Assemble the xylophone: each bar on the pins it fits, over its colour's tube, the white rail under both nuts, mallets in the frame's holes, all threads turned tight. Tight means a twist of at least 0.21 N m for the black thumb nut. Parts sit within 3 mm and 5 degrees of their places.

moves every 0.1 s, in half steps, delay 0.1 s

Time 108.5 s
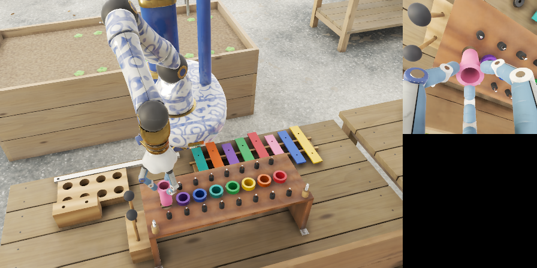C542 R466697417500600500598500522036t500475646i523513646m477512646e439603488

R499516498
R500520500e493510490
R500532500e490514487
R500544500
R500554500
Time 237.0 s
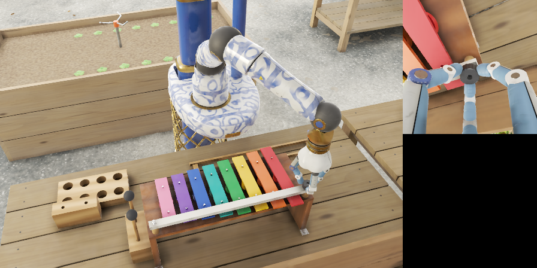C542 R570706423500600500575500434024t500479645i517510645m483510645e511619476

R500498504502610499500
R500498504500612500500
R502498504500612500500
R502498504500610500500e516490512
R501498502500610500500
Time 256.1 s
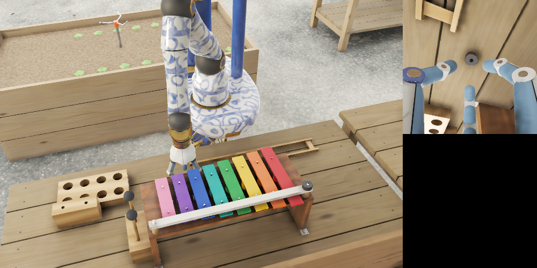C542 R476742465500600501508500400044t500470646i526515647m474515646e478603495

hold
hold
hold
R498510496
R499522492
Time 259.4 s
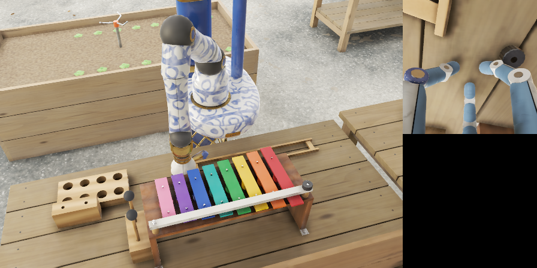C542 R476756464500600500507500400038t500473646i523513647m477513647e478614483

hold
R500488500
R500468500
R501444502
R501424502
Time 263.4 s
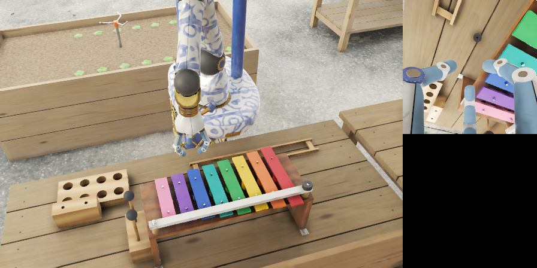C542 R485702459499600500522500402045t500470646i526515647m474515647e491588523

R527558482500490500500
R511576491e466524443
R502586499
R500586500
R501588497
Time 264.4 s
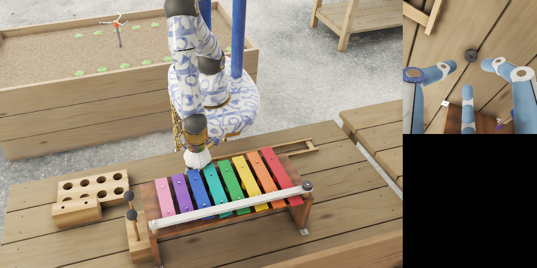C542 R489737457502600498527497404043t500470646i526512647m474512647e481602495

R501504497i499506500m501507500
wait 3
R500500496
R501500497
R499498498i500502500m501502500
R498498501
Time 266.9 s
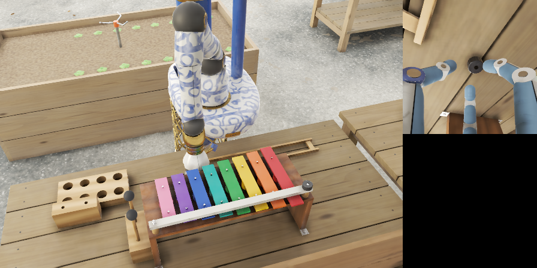C542 R488749460503599484527483405045t500470647i526515647m474515647e486607487

R508524483
R505524487499500498500t500503500i497498500m503498500
R505520491t500505500i495497500m505497500
R502518495t500505500
R501510497t500501499i498499499m502498499
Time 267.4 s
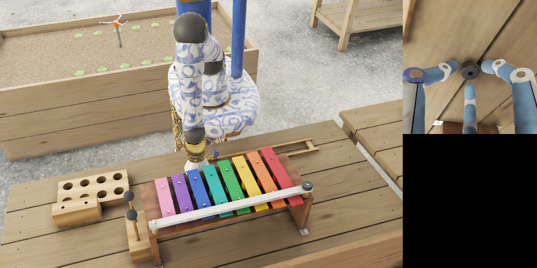C542 R489755456505599483527483405038t500473647i523513647m477514647e487612482

Rt500505498i493496497m507495497
R499500503t500502500i499499500m501499500
R499500507504500500500t500503500i496497499m505497499
R497500512508500503500t500507498i491495496m510495496
R496500515511500504500t500499501i501501501m498501501
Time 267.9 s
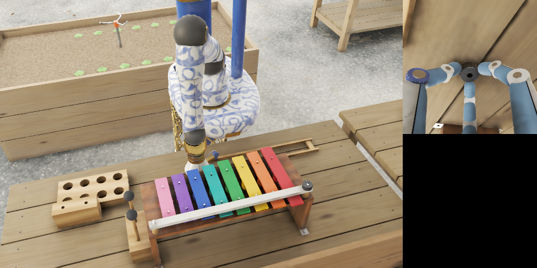C542 R489756457504599485527485405028t500477646i519511646m482510646e487613481

R495502518512500503500i503502501m496503501
R493502518514500502500i503502502
R495502518512500503500
R497502517511500504500
R498502514510500502500
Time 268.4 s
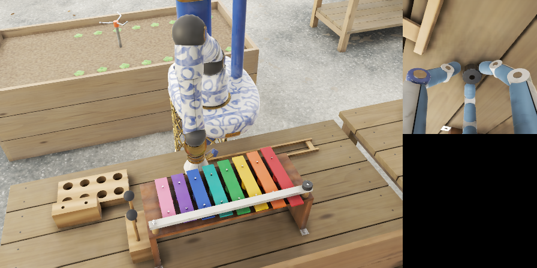C542 R488756462501600496527496404033t500476647i521512647m479512647e486613481

R496500511507500501500m501499500
R498500505
hold
hold
hold
R501500497
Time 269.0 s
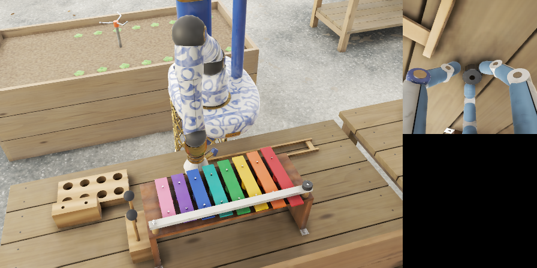C542 R487756464500600500527500404033t500476647i521512647m479512647e486613481

R501500493t500503500i496498500m503499500
Rt500502499i496498498m503499499
Rt500507497i490495495m509495496
Rt500504500i497498500m503498500
Rt500505499i493496498m506496498
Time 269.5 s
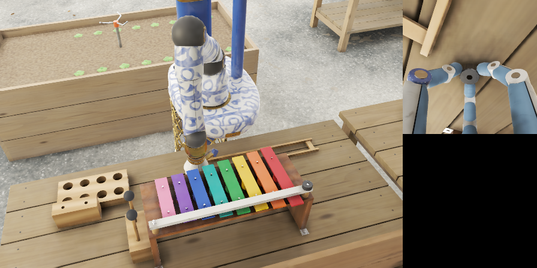C542 R487756463500600500527500404026t500479646i518510646m482510646e486614480

Rt500510496i486492494m513493494
Rt500515493i481489489m519489489
Rt500513493i483490490m517490490
hold
Rt500513494i482490490m517490491
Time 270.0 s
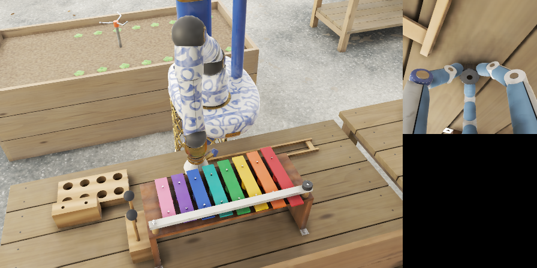C542 R487756463500600500527500404024t500480646i517510646m483510646e486614480

Rm518490490
R500498500
R498480505
R497458512
R496436515
R499420512
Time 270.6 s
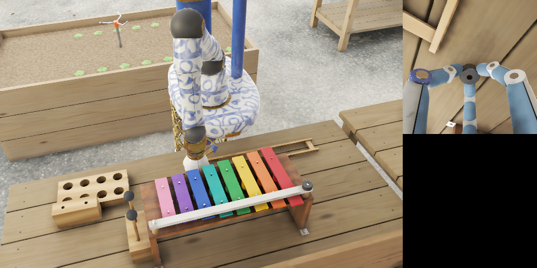C542 R487751464500600500527500404024t500480646i517510646m483510646e485610484

R499412507
R499410503503500501500
R500410500
R500410500
R499410498
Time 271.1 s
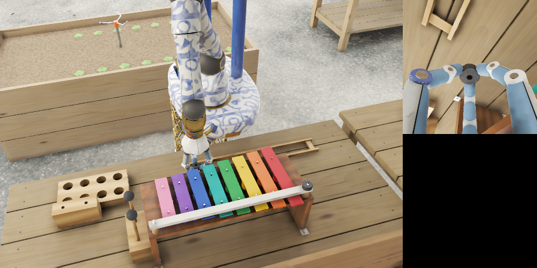C542 R487727466499600500527500404024t500480646i517510646m483510646e484596505

R499412494502496499500
R496416480502486499500
R488422464501472497500
R480436439501454497500
R473452418500438500500
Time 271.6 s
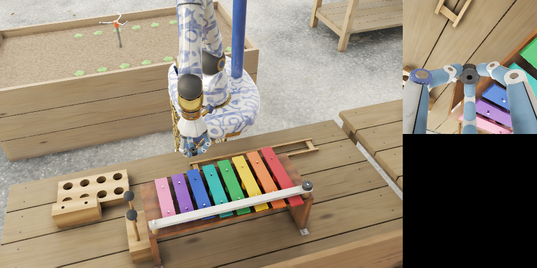C542 R485705461500600500541500409024t500480646i517510646m483510646e490589521

R469470404500428500500e449524448
R469482404500426500500e441532441
R467488405500428500500
R469488404498428501500
R471488404497426499500
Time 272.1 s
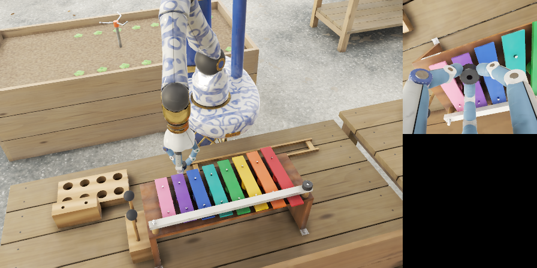C542 R476699437500600501587501451024t500480646i517510646m483510646e478595509

R469488404497426499500
R467488405498428501500
R469488404498428501500
R471488404498426501500
R470488406498426501500
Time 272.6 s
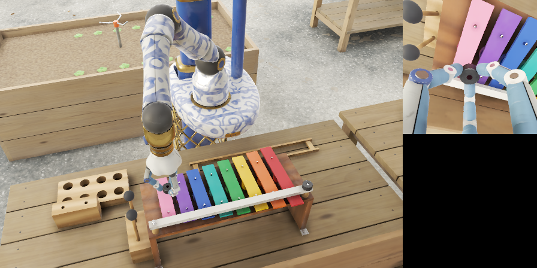C542 R468695412500600501599500515024t500480646i517510646m483510646e467610492

R472496412498432501500
R476506421498440501500
R485522447498460501500
R493532475498480501500i482489490m518491491
R499524492
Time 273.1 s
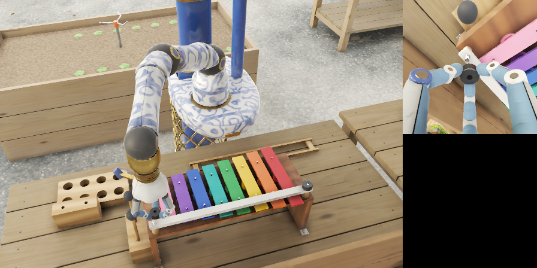C542 R462698394500600501579499561024t500480646i517510646m483510646e467630475

hold
hold
hold
R498500501
R498502501
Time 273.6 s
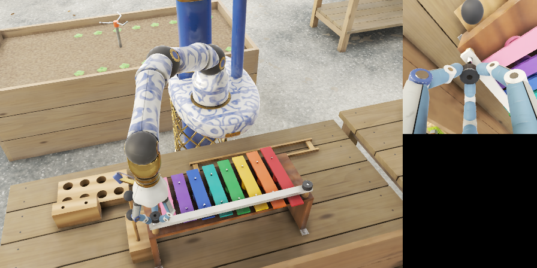C542 R462700393500600501579500562024t500480646i517509646m483510646e466632474

R496504502
R495506502
R495506502
R495506502
R495506502
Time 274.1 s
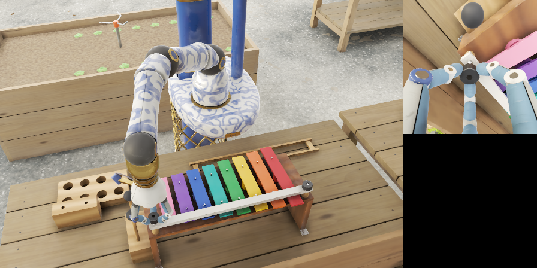C542 R461701393500600500579500562024t500480646i517509646m483510646e466632475

R496508502
R499508503
R501508502i481490489
R500508500
R500510500
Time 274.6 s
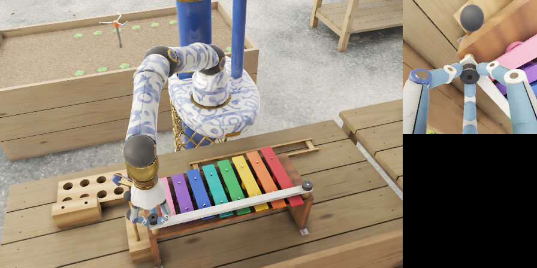C542 R460703394500600500579500562024t500480646i517509646m483510646e465632475

R500510500
R500508500
R500508500
R500506500
hold
R500500500
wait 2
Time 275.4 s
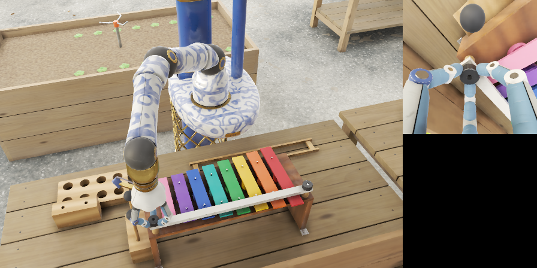C542 R460705394500600500579500562024t500480646i517509646m483510646e465633475

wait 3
R500500500500544500500
R500500500500588500500
R498500501500608500500
R498500501500610500500
R498500501501610502500
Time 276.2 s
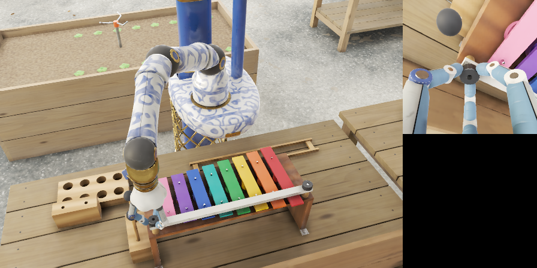C542 R460705394500600500599500517024t500480646i517509646m483510646e466631475

R500500500501610502500
R500500500500610500500
R498500501500610500500i481491489m517489490
R498500501500610500500
R499500503500610500500e508496499
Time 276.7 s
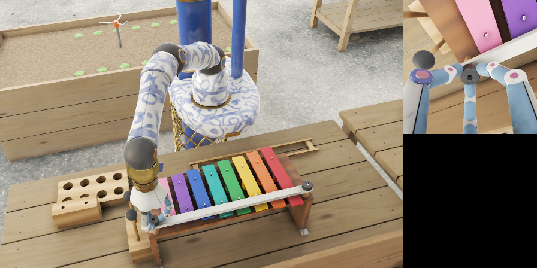C542 R460705394500600500568500426024t500480646i517510646m483510646e471630474

R499500503500610500500
R498500501500610500500
R498500501500610500500
R498500501500610500500
R498500501500608500500
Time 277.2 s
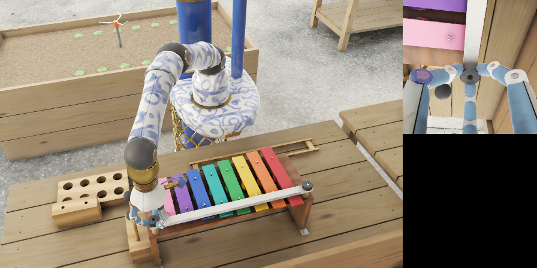C542 R460705394500600500475500403024t500481646i517510646m483510646e474629473

R498500501500608500500
R499500503500610500500
R498500501500610500500
R498500501501610502500
R498500501501610502500
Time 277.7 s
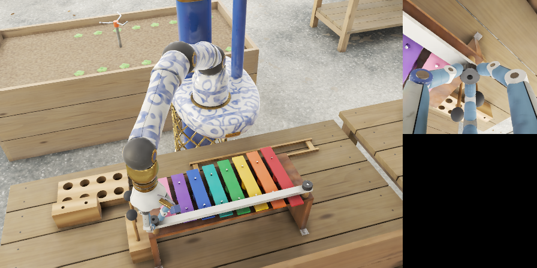C542 R460705394500600500405500468024t500480646i517510646m484510646e479628472

R499500503500610500500e510496498
R499500503500610500500
R498500501500610500500
R500500500501610502500
R498500501501610502500
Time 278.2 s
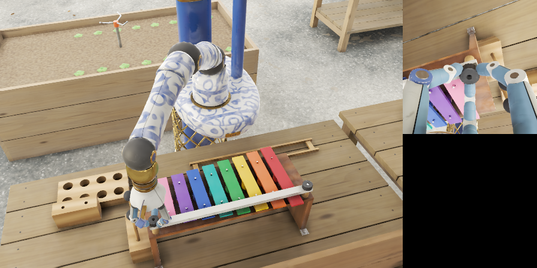C542 R460705394500600500422500562024t500480646i517509646m483509646e482628471

R498500501500604500500t500511496i485493493m513493494
R498500501500574500500t500504499i495498498m505497498
R498500501501540502500t500499500i501500500m499500500
R500500500501516502500t500499500i501501500
Rt500498500i502501500m499501500
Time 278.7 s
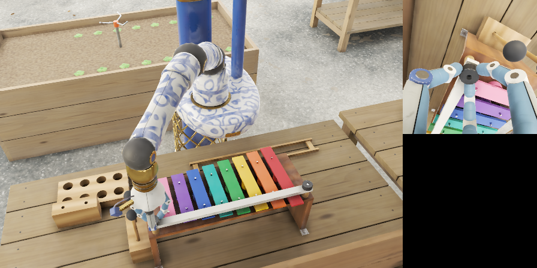C542 R460705394500600500485500599026t500479647i517510646m482510646e486628470

Rt500498500i502501500m499501500
R500500500500500500500t500495500i504502500m496502500
Ri504503500m495503500
Rm496502500
R500500500500492500500i502502500
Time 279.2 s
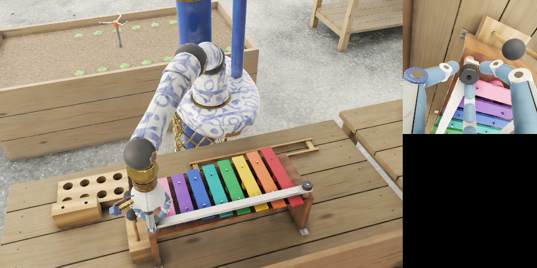C542 R460705394500600501487499599037t500473647i522512646m477513646e486628469

R500500500500456500500
R500500500500416500500
R500498500500394500500
R501498502500390500500
R500498500499390498500
